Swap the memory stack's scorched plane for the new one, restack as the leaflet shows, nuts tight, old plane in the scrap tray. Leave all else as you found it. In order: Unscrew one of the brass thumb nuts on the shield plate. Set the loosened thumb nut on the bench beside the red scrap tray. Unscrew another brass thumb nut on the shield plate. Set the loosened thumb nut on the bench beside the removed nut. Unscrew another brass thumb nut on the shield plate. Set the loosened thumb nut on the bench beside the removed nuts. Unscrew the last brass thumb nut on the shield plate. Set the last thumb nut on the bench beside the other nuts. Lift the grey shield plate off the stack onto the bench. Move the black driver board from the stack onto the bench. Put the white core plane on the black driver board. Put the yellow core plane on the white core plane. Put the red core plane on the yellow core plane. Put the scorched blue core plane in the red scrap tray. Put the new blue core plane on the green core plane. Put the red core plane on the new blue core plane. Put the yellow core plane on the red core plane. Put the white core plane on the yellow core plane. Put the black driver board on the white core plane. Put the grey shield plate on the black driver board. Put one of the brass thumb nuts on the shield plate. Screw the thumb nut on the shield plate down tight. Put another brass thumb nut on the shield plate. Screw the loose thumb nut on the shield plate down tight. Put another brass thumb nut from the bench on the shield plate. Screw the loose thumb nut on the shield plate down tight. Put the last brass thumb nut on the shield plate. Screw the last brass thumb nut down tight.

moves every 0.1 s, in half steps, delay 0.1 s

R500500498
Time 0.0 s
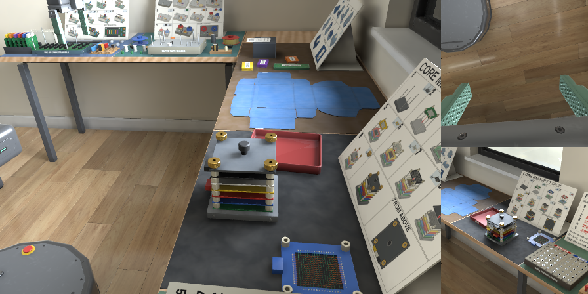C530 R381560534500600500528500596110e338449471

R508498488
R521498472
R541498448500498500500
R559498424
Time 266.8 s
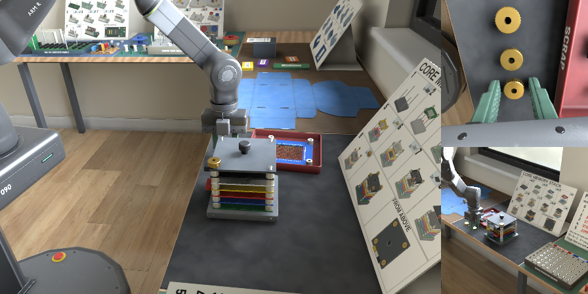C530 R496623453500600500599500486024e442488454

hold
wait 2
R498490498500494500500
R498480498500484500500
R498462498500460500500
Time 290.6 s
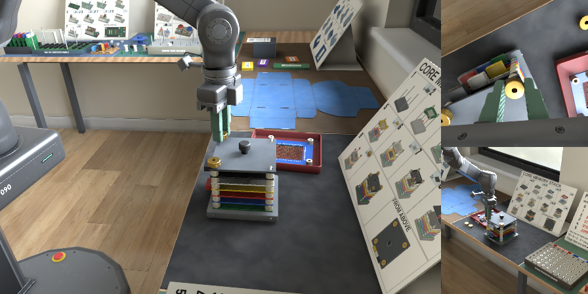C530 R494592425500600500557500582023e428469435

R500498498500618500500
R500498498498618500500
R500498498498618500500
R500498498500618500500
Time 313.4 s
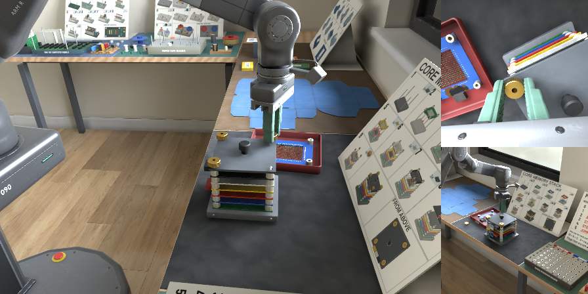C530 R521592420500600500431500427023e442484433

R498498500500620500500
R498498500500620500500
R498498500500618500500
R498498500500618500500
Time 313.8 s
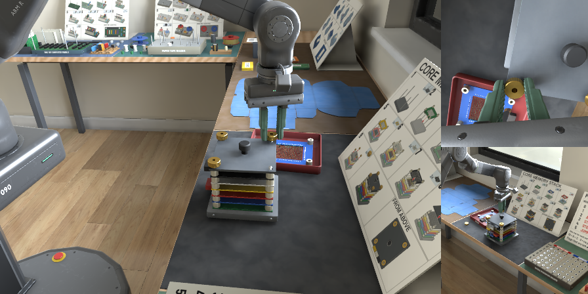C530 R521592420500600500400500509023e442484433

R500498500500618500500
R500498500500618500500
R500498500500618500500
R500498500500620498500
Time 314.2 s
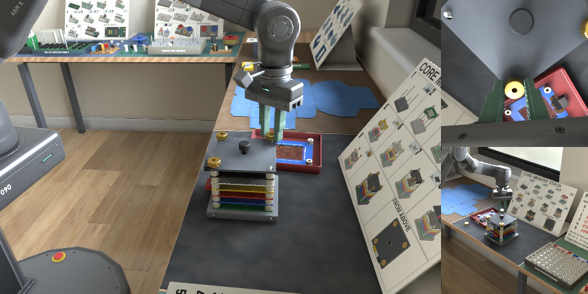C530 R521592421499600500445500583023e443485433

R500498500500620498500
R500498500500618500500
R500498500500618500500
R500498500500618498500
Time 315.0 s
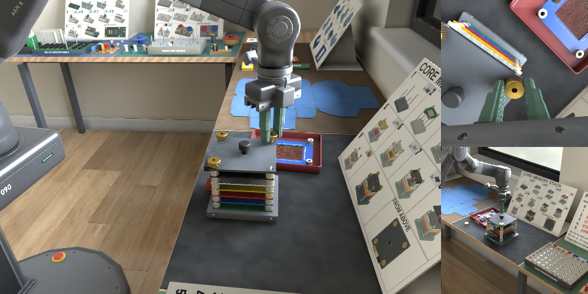C530 R521592421500600500594500535023e443485433

R500498498500618500500
R500498498498618500500
R500498498498618500500
R500498498500618500500
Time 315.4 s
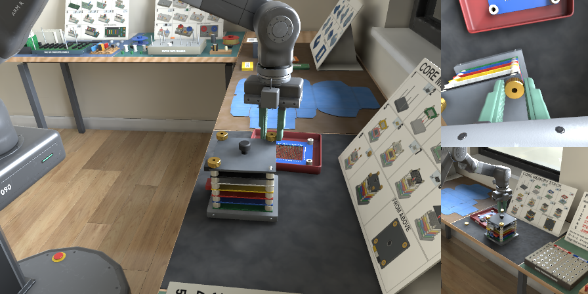C530 R521592421500600500586500449023e443485433

R498498498500620500500
R498498498500612500500
R498498498500568500500
R498498498500524500500
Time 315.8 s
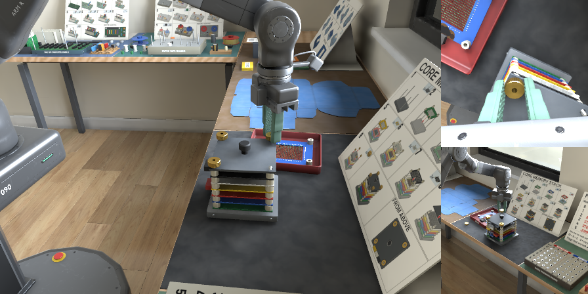C530 R521592421500600500529500404023e443485433

hold
hold
R498498498500496500510
R498498498500486500508
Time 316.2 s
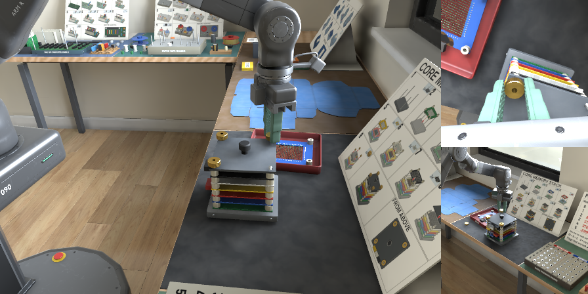C530 R521592421500600500528500404023e443485433

R498498498500448500500
R498498498500406498500
R498498498500386498500
R498498500500382500500
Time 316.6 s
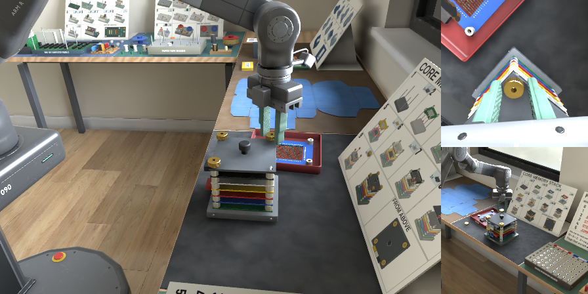C530 R521592420500600500570500428031e443485433

R498500500500382500500
R498500500500382500500
R498498498500382500500
R498498498500384500500
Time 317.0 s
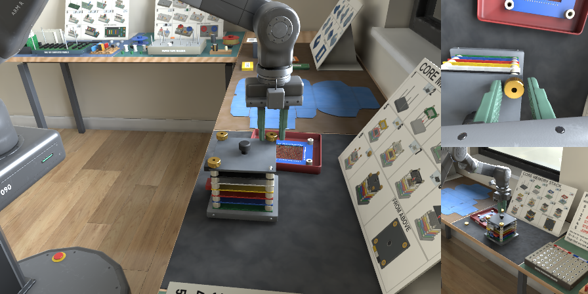C530 R521592421500600500598500521031e443485433

R498498498500384500500
R498498500500382500500
R498498500500382500500
R498498500500382500500
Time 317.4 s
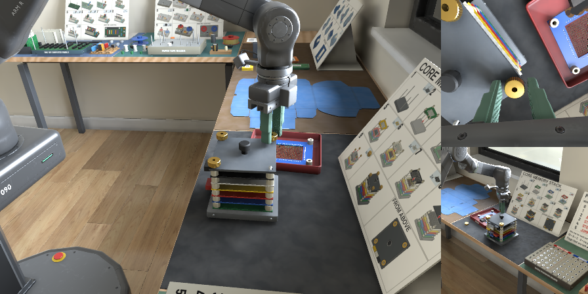C530 R521592421500600500546500589031e442484433

R498498498500382500500
R498498498500382500500
R498498498500382500500
R498498500500382500500
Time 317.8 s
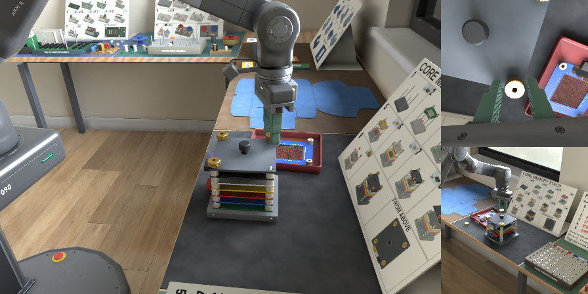C530 R521592421500600500459500591031e442484433

R498498500500384500500
R498498500500384500500
R498498498500382500500
R498498498500382500500
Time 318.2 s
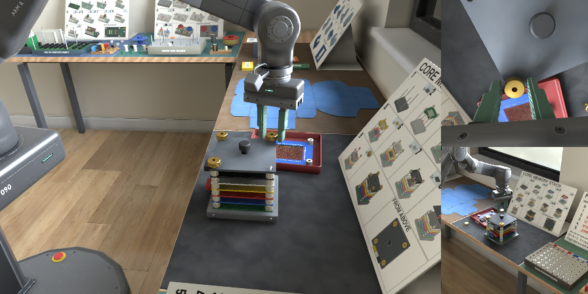C530 R521592421500600500403500526031e443485433

R498498498500382500500
R498498500500382500500
R498498500500382500500
R498498498502382500500
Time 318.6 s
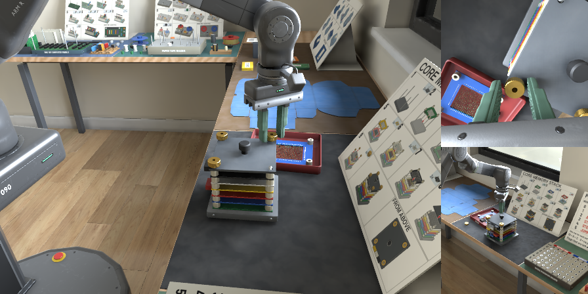C530 R521592421500600500413499450031e443485433

R498498498502384500500
R498498498500392500483
R498498500500430498500
R498498500500480498500
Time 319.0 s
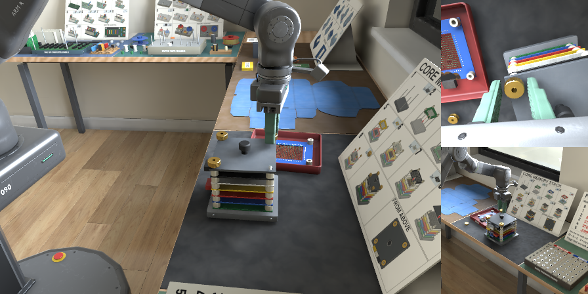C530 R521592421500600500480500402031e443485433

R498498498500542500500
R500500498500592500500
R500500498500614500500
R500500498500620500500
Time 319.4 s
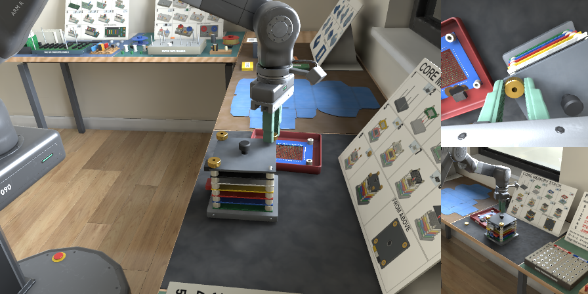C530 R521592421500600500440500420024e443485433

R500500498500620500500
R500500498500618500500
R500500498500618500500
R500500498500620500500
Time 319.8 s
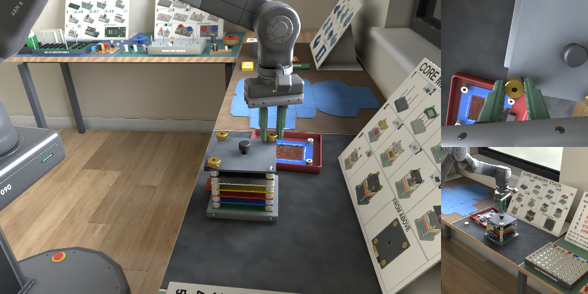C530 R521592421500600500400500508024e443485433

R500500498500620500500
R500500498500620500500
R500500498500618500500
R500500498500618500500
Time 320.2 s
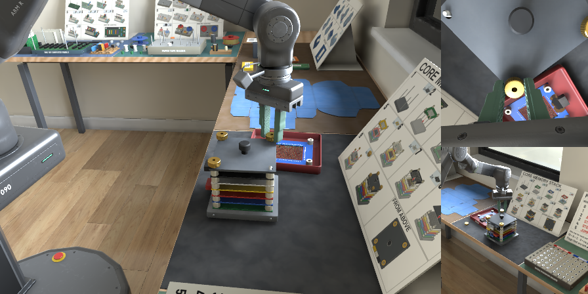C530 R521592421500600500436500577024e443485433

R500500498500620500500
R500500498500620500500
R500500498500618500500
R500500498500618500500
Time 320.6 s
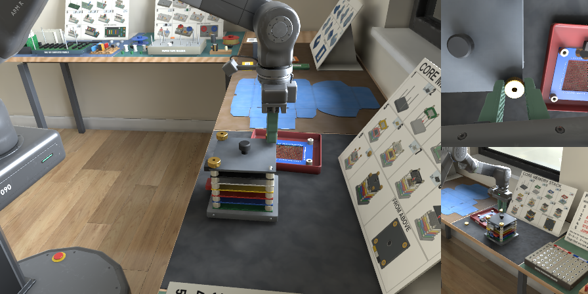C530 R521592421500600500530500595024e443485433

R500500498500620500500
R500500498500620500500
R500500498500620500500
R500500498500618500500
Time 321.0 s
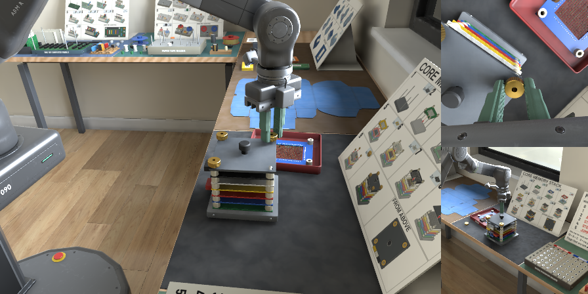C530 R521592421500600500594500535024e443485433

R500500498500618500500
R500500498500620500500
R500500498500620500500
R500500498500618500500
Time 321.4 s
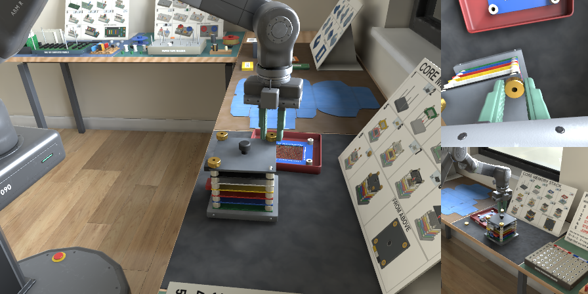C530 R521592421500600500586500449024e443485433

R500500498500618500500
R500500498500612500500
R500500498500570500500
R500500498500524500500
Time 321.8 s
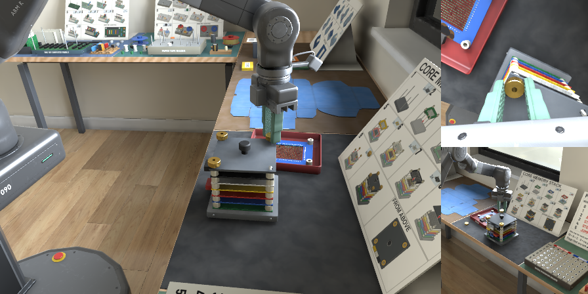C530 R521592421500600500529500404024e443485433

R500500498500504500500
hold
R498498498
hold
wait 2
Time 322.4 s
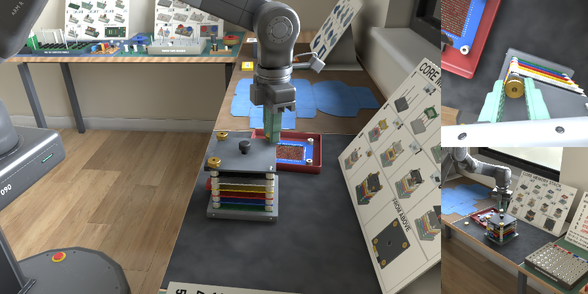C530 R521592421500600500527500404024e442485433

R498498498500498500510
R500500498500488500507
R500500498500446500500
R500500498500404500500
R500500498500386500500
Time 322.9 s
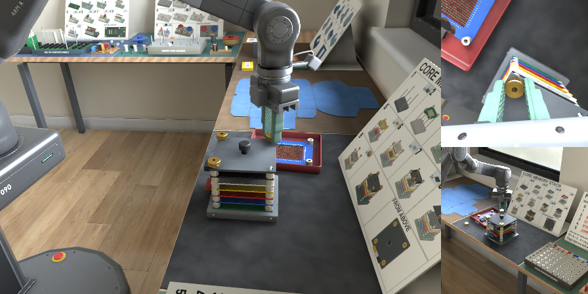C530 R521592421500600500552500415033e443485433

R498498500500382500500
R498496500500382500500
R498498500500382500500
R498498498502382500500
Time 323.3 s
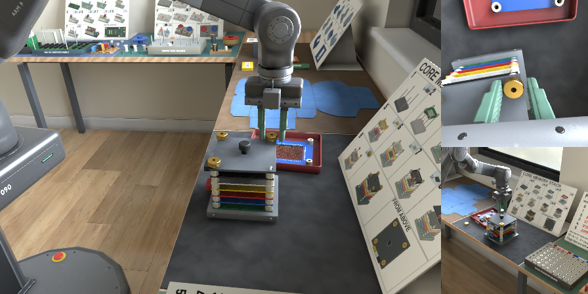C530 R521592421500600500600500498031e443485433

R498498498502382500500
R498498498500384500500
R498498500500384500500
R498498500500382500500
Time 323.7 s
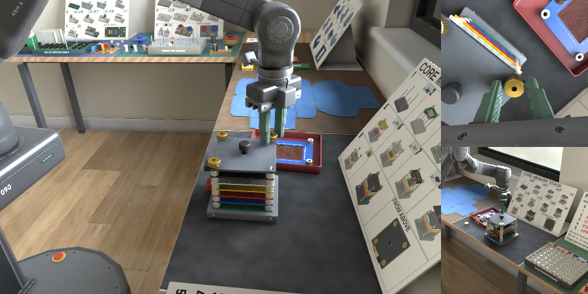C530 R521592421500600500565500576031e443485433

R498498498500382500500
R498498498500382500500
R498498500500382500500
R498498500500382500500
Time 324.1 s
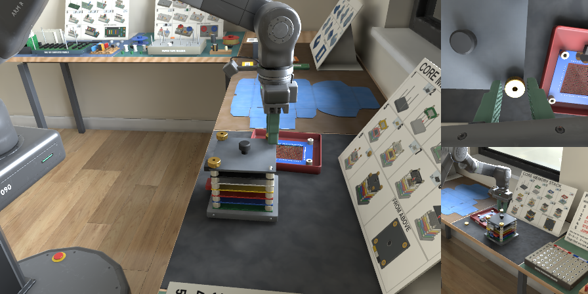C530 R521592421500600500481500598031e443485433

R498498498500382500500
R498498498500382500500
R498498498500384500500
R498498500502384500500
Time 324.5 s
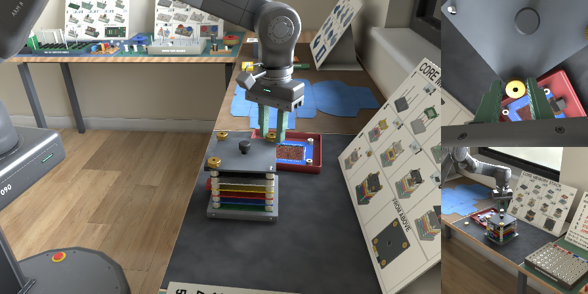C530 R521592420500600500412500547031e443485433

R498500500502382500500
R498500498500382500500
R498498498500382498500
R498498500500382498500
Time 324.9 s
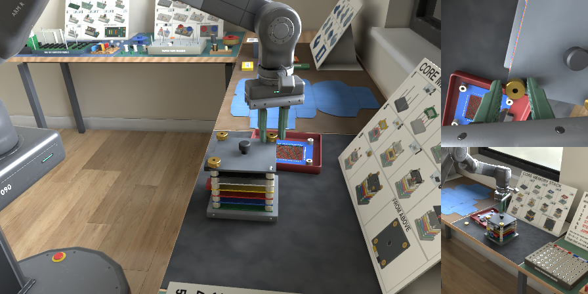C530 R521592421500600500408500460031e443485433

R498498500500382500500
R498498500500382500500
R498498498500390500483
R498498498500430500500
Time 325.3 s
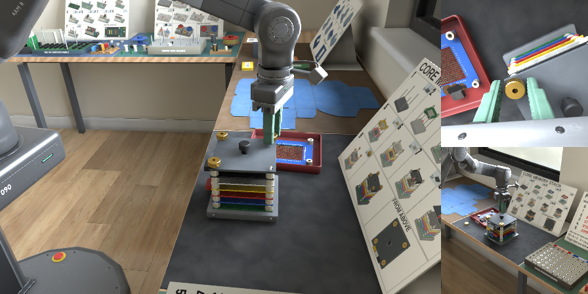C530 R521592421500600500471500404031e443485433

R498498498500482500500
R498498498500544500500
R498498500500592500500
R498498500500614500500
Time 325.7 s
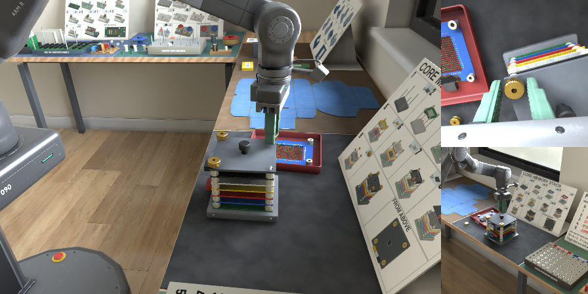C530 R521592421500600500449500414031e443485433

R498498498500618498500
R498498500500618498500
R498498500500618500500
R498498500500618500500
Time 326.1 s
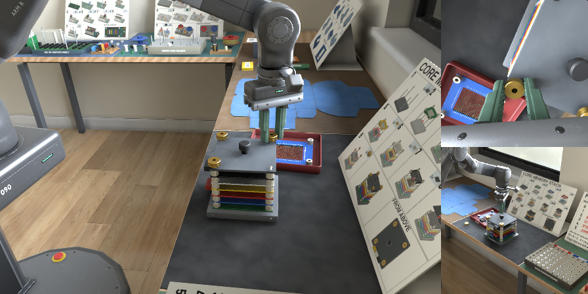C530 R521592420500600500401500486024e443485433

R498498500500620500500
R500498500500620500500
R500498500500618500500
R500498500500618500500
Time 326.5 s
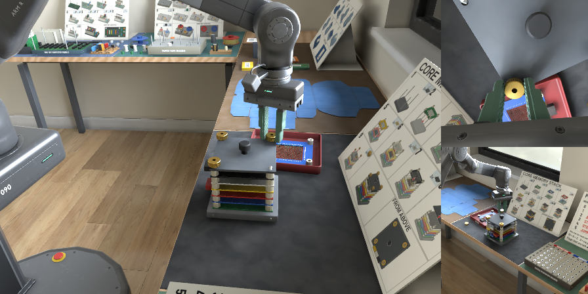C530 R521592421500600500421500561024e443485433

R500498500500618500500
R500498500500618500500
R500498500500620500500
R500498498500620498500
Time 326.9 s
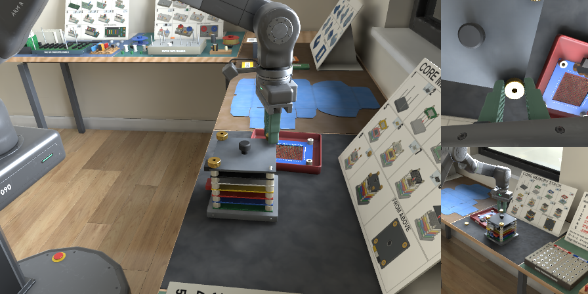C530 R521592421500600500509500600024e443485433

R500498498500618498500
R500498498500618500500
R500498498500618500500
R500498498498618500500
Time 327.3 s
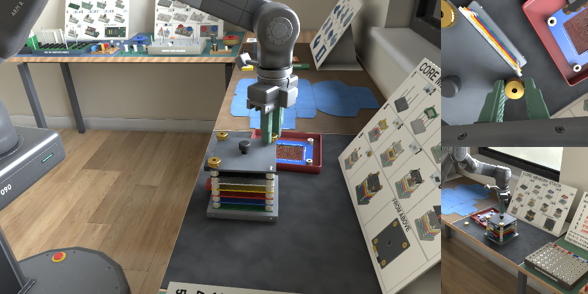C530 R521592421500600500577500564024e443485433

R500498498498618500500
R500498498500618500500
R500498498500620500500
R500498498500620500500
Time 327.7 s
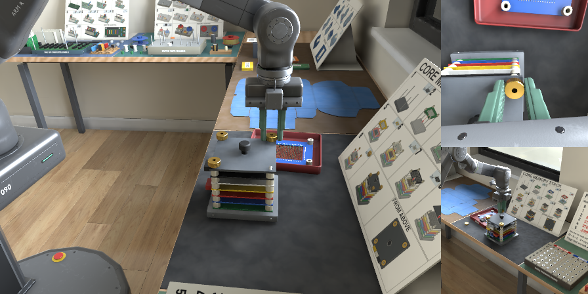C530 R521592421500600500598500480024e443485433

R499498496500618500500
R497498496500618500500
R498498498500610500500
R498498498500568500500
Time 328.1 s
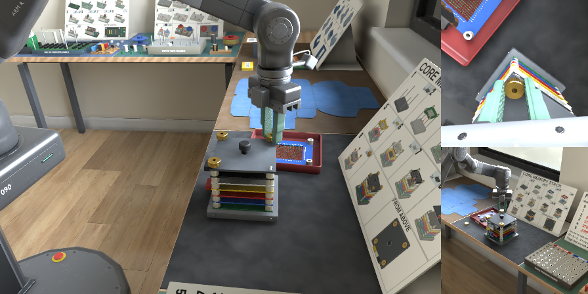C530 R521592421500600500546500411024e443485433

R498498498500524500500
hold
hold
R498498498500498500510
R498498498500488500507
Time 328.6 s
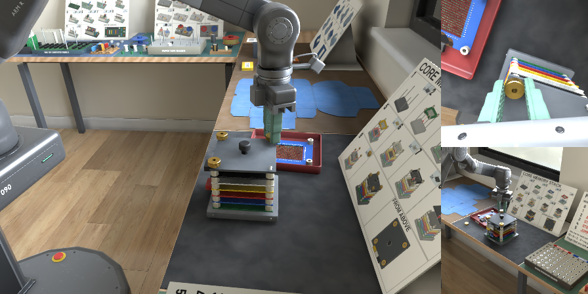C530 R521592421500600500527500404024e443485433

R498498498500448500500
R498498498500406500500
R498498498500386500500
R498498498500382500500
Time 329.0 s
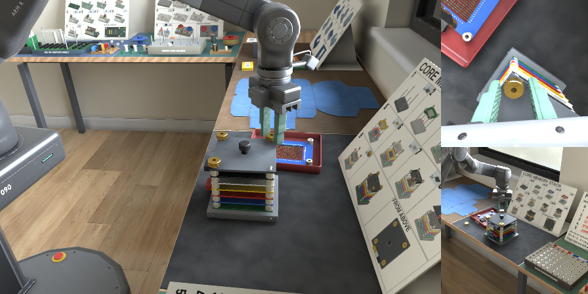C530 R521592420500600500569500428034e443485433

R498498500500382500500
R498498500500382500500
R498498500500382500500
R498498498500382500500
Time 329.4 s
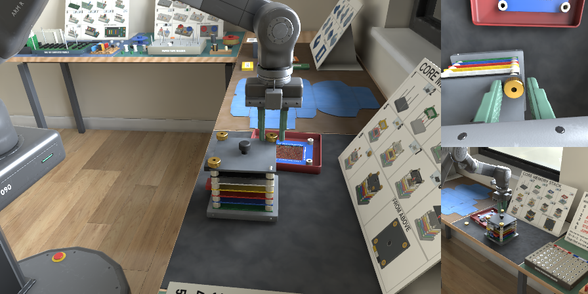C530 R521592421500600500600500498031e443485433

R498498498500382500500
R498498498500384500500
R498498500500384500500
R498498500500382500500
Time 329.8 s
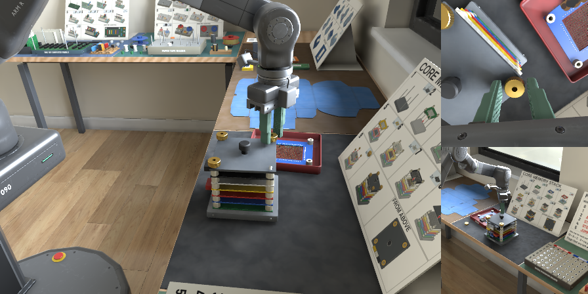C530 R521592420500600500564500576031e443485433

R498498500500382500500
R498498498500382500500
R498498498500382500500
R498498498500382500500
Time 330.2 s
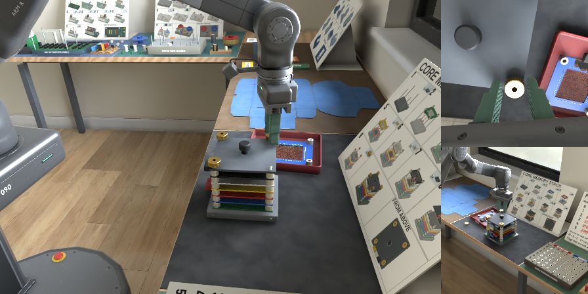C530 R521592421500600500470500595031e443485433

R498498500500382500500
R498498500500384500500
R498498500500384500500
R498500498500382500500
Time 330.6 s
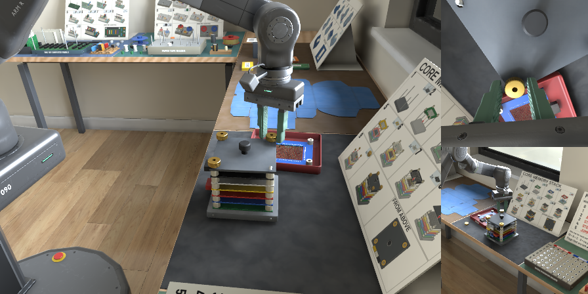C530 R521592421500600500412500547031e443485433

R498500498500382500500
R498498498500382500500
R498496500500382500500
R498498500502382500500
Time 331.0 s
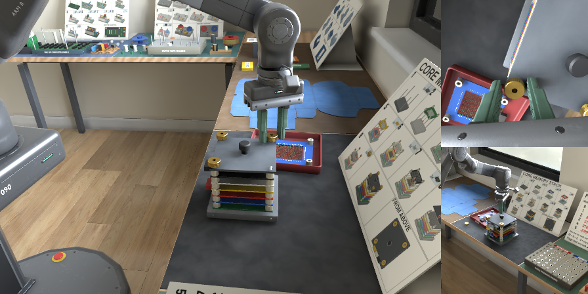C530 R521592421500600500413500451031e443485433

R498498498502382500500
R498498498500390500483
R498498498500430500500
R498498500500480500469
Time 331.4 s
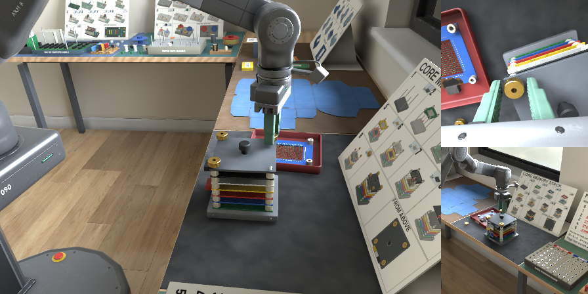C530 R521592421500600500471500404031e443485433

R498498498500544498500
R498498498500594498500
R498498498500616500500
R498498498500618500500
